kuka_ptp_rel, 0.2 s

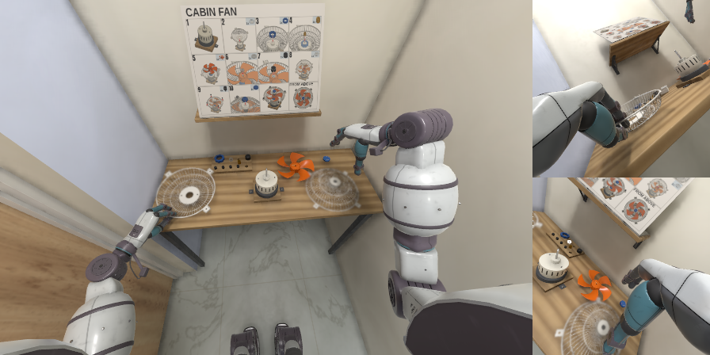R joints 26 24 13 129 36 -99 -7, 579 -337 277, 12 -2 -99, 95 28 11, 119, tips 21 -14 152, 30 130 154, 6 130 155. L joints -8 13 24 108 98 -41 -80, 523 367 48, 68 -28 -68, -62 27 -73, 0, tips 21 -46 153, 33 -62 155, 9 -66 154. Torso joints 540. Base. Head -5 51. Camera 141 -7 732, 62 -6 -78, -9 -100 0

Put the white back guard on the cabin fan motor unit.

L: PTP_REL {A1 -0.56, A2 1.01, A3 0.06, A4 2.31, A5 -1.42, A6 0.74, A7 3.27}
